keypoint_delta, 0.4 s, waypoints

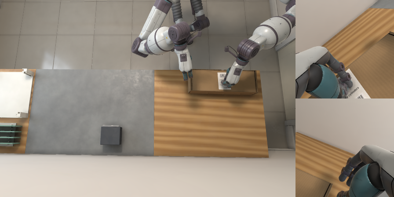R 209 1038 355, 25 96 -14, -2 -14 -99, 22, tips 22 36 153, 34 79 154, 9 79 155. L 459 1140 332, 0 100 0, 19 0 98, 0, tips 22 -59 148, 35 -64 153, 6 -59 152. Base. Camera 1234, -2 98 19, 100 2 0

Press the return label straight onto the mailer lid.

R500501498501501506501500497t500500500i500500501 L500506464502500505500500497t498509502i501496502m501494503 B500500500
